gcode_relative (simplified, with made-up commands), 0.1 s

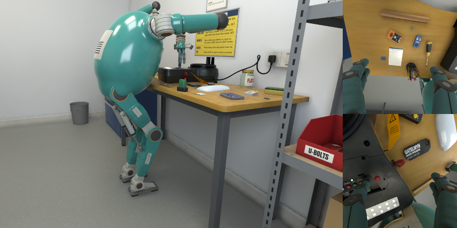R 276 -109 875, -13 -27 -95, -41 -86 30, 126, tips 0 -75 145, 12 74 146, -12 74 147. L 339 406 1082, 0 1 -100, 0 -100 -1, 126, tips 0 75 145, 12 -74 147, -12 -74 147. Base. Camera -532 -1382 936, 49 83 -26, 87 -50 3

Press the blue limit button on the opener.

T1 G91 G1 X0.1 Y-0.1 Z-4.5
